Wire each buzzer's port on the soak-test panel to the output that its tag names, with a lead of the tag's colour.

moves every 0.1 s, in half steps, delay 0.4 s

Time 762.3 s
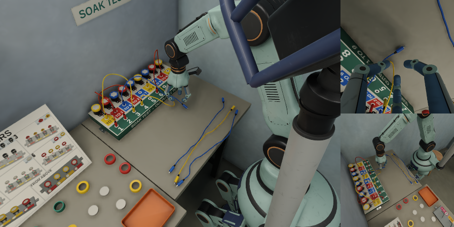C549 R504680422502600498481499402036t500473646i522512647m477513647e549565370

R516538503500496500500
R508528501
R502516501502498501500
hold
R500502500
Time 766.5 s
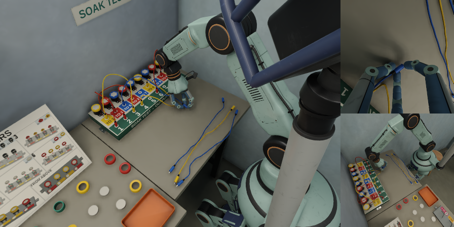C549 R511694422532592476484480403018t500487648i520514645m487506646e536582385

R503498497476500471500t500498498i500499501m503499499
R503500499478500471500t500498498m504498499
R503502499484500478500t500499498m505498499
R501500498490500486500t500501499m505498499
Rt500503500
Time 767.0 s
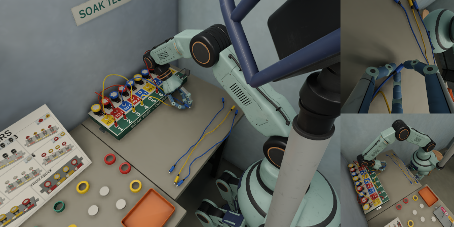C549 R512692421556571458476465409017t500489647i521513646m488506647e526599393

R500500500499500497500
hold
hold
Rt500502501i492495500m496499500
Rt500503500m493499499
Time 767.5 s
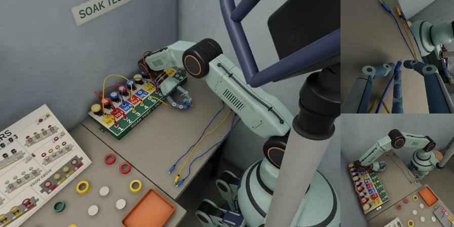C549 R513691420567555450470458414016t500486646i521513647m493506647e522611397

Rt500504500i491495500m490499499
Ri495497500m492498499
Rm499500500
Rt500499500m504501501
Rt500497500m506501501
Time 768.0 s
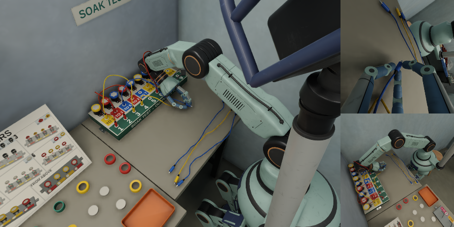C549 R513691420567555450470458414013t500488647i517510647m490506647e522612397

hold
Rm505500499
Ri498499499m507500499
Rt500501500i497499498m508500498
Ri495499497m508500498
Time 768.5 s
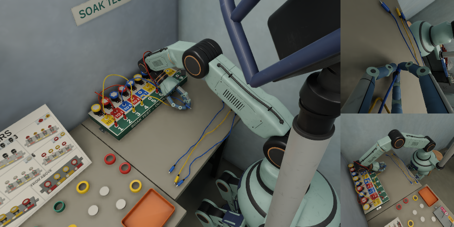C549 R513691420567555450470458414010t500489647i512507647m487506647e522612397

Ri493499496m507500497
Ri491499495
Rt500506500i499500500m500499500
Ri499501500
Rt500506500i500501500
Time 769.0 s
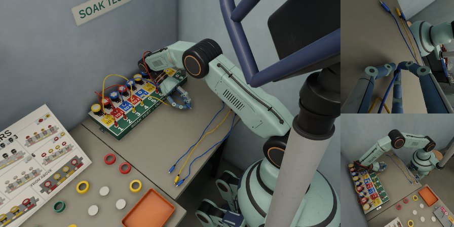C549 R513691420567555450470458414009t500488647i514507647m491506647e522612397

Rt500504497i492496496m508496496
Rt500511492i482489489m518490488
Rt500518487i474484481m527485479
R500498500t500519487i473485480m527485479
R500494500i473486481
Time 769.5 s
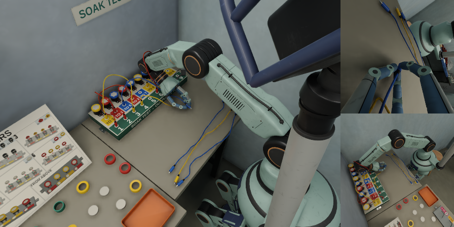C549 R513691420567555450470458414008t500492648i514508647m490506648e522612397

R500490500t500517489m525488481
R500482500
R500476500
R502472501
R502472501
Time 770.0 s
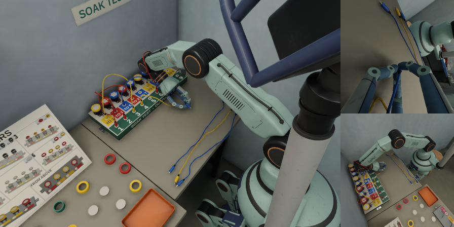C549 R513691420567555450470458414003t500494645i513506646m493504645e522611397

R500476500i472487481m526488481
R498478499
R499482497500500500500
R499486497
hold
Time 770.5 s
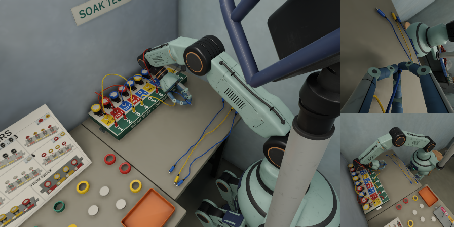C549 R513685420567554450470458414003t500495645i513506646m493504645e523608396

Rt500516490i472487480m526489481
hold
hold
hold
Ri471488480m527490481
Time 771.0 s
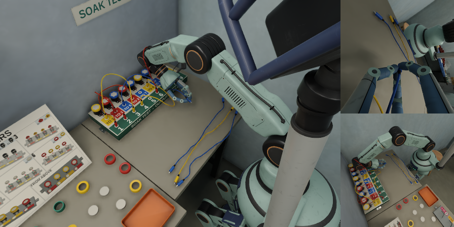C549 R513682421567554449469458415003t500495645i513506646m493504646e524606396

hold
R503502499
hold
hold
hold
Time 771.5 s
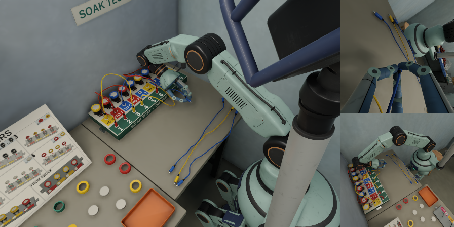C549 R513681420567554450470458414003t500495645i513506646m493504646e524606396

hold
Rt500515491i471488480
hold
hold
R497494501504498508500m528490480
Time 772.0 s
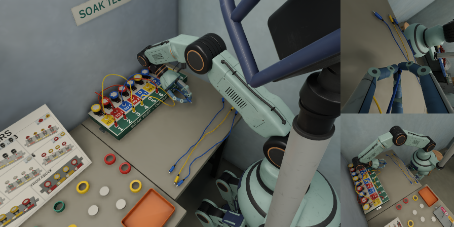C549 R513682420567554449469458415003t500495645i513507646m493504646e524606396

R493486502510496514500
R487472500514496522500
R480458502516494527500t501514492m528491480
R473444504518492527500
R467432503520492528500
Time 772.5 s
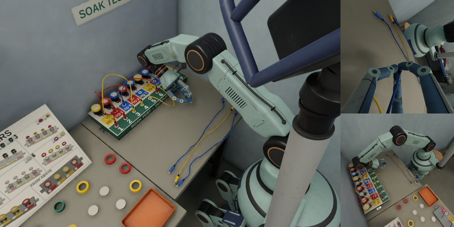C549 R513681420566556450471458414003t500495645i513507646m493504646e524605395

R460422505518492527500
R451414508517492529500
R444416510517494529500
R440424509518494527500
R430436512520492528500
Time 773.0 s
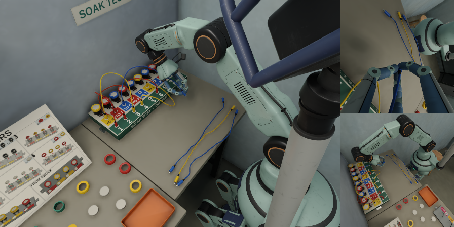C549 R507670422553577464485467407003t500495645i513507646m493505646e530588387

R421454513517492529500t501513492i470489479
R416488516517492529500
R420526517518494527500
R440560513519494530500
R465584509519492530500
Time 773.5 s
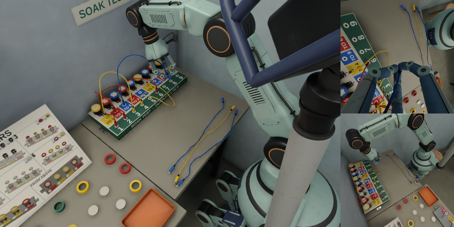C549 R490649425532593483499482402003t500495645i513507646m493505646e534578378

R484592505518492527500t501512493m528492481
R495586502516494522500
R499574502510496514500
R499560502
R499544504499500502500t501510494i471489480m527492481
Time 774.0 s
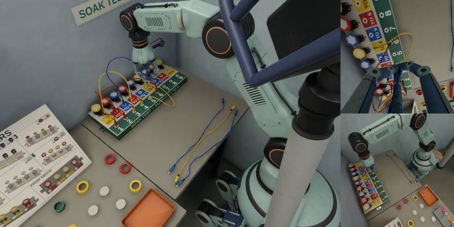C549 R472658429507600501508500400003t500495645i513507646m493505646e534576375

R499526502t501505497i476493486m522496487
R500514500t500512493i481490489m518489488
hold
hold
hold
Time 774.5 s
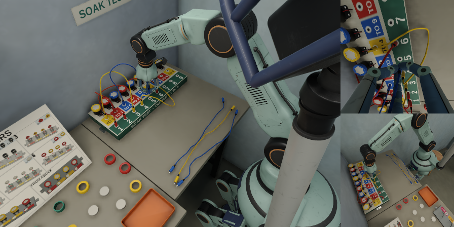C549 R470676430496600508511508401003t500495645i513507646m493505646e534576375

hold
hold
hold
R497498501
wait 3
R500504500501500503500
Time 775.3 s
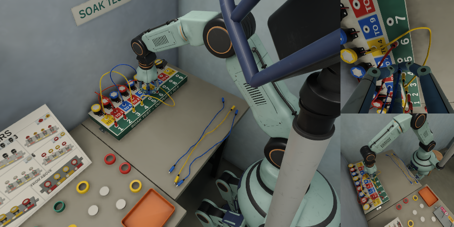C549 R470677430496600508511508401003t500494645i513506646m492504646e534576376

R500510500504500508500
R500516500504500508500
R500520500502500505500
R499520502
R499518502
R500516500
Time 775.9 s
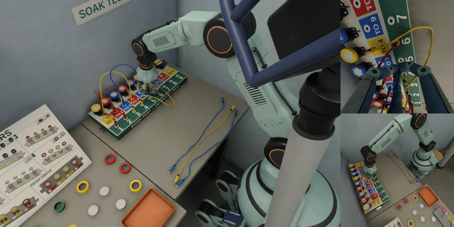C549 R469678430493599509510510401003t500494645i513506646m492504646e534576375

R501516498
R500522500t500514491i478489486m521489485
R500528500t500516489i476488484m523488483
R500530500t500518488i474487482m525487481
R500530500498500499500t500518489i474487483
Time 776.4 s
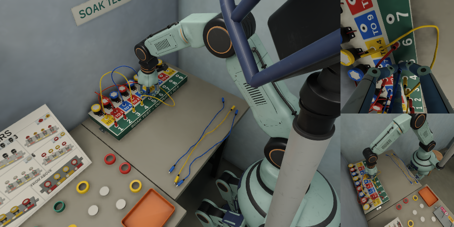C549 R469682431491599510510511401003t500494645i513506646m492503646e534577376

Rm524488482
hold
hold
R499520497
R501508498
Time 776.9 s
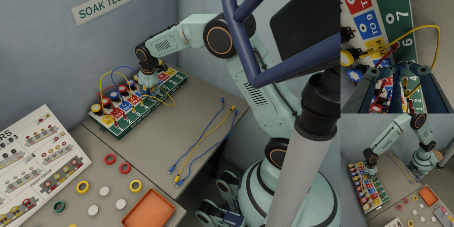C549 R469683431490599511510512401002t500494644i513505645m493502644e533577376

R500500500
R500492500
R498492499
R498494499
hold
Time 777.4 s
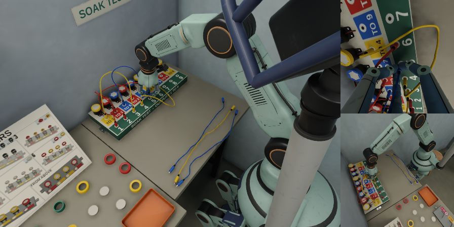C549 R469683430490599510510511401002t500494645i513505645m493502644e534577376

hold
R500504500
R500508500499500497500
R500512500
R500514500499500496500
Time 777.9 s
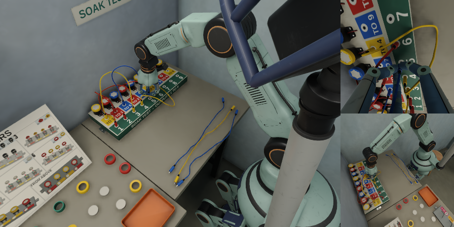C549 R469681430491599510510511401002t500495645i514506646m493503645e534576376

R501520498498500495500
R500526500498500495500
R500528500498500495500
R500530500
R500530500497500497500
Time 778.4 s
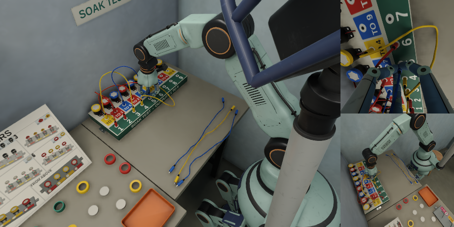C549 R469683430493599510510510401002t500495645i513506646m493503645e533577376

hold
R501530498
hold
R503528499
R503518499
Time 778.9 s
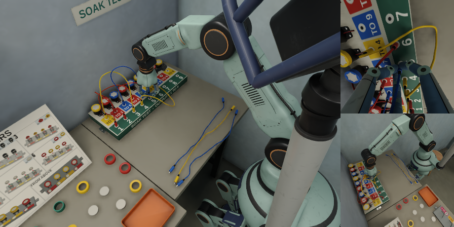C549 R469683431495600508511509401002t500495645i513505645m493502644e532579377

R501506498
R501496498
R500486500
R500486500
hold
